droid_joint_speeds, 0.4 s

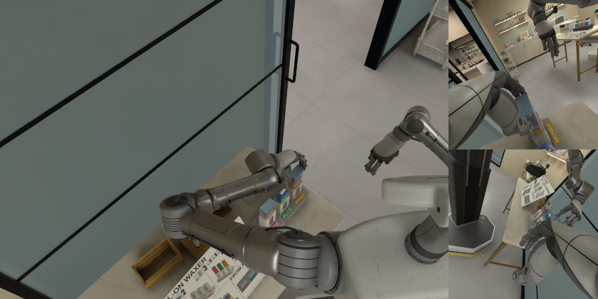R joints 26 37 -23 107 81 -97 -63, 525 -210 211, 2 -3 -100, -36 93 -3, 57, tips 13 14 134, 26 87 136, 7 87 135, -11 43 71. L joints 42 58 -71 117 51 -26 26, 545 108 208, -7 -29 -95, -63 76 -19, 55, tips 12 -13 134, 26 -85 135, 7 -84 135, -11 -47 60. Torso joints 925. Base. Camera -165 361 1438, 57 1 -82, -10 -99 -8

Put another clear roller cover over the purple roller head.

[0.00, 0.00, 0.00, 0.00, 0.00, 0.00, 0.00, 0.45, 0.000, 0.000, 0.000, 0.000, 0.000, 0.000, 0.000, 0.000, 0.000, 0.000, 0.000, 0.000, -0.07, -0.09, -0.04, -0.14, -0.04, 0.08, -0.08, 0.61, 0.000, 0.000, 0.000, 0.000, 0.000, 0.000, 0.000, 0.000, 0.000, 0.000, 0.000, 0.000, 0.000, 0.000, 0.000, 0.000]
